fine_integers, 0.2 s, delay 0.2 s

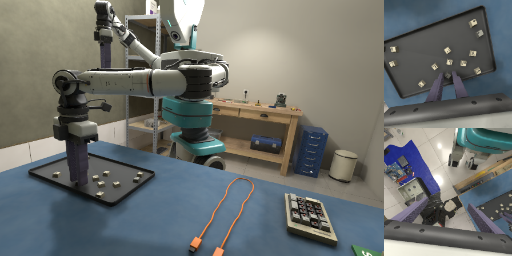R 395 -180 325, 0 0 -100, 0 100 0, 128. L 537 306 22, 0 0 -100, -45 89 0, 28. Camera 536 881 316, -51 -83 -25, -86 51 8
39459,-17995,32473,7,31409,26,12800,53730,30598,2246,-7332,30546,78,2776

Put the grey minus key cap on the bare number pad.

39454,-18005,32473,-1,31410,25,12800,53722,30585,2748,-7333,30538,60,0
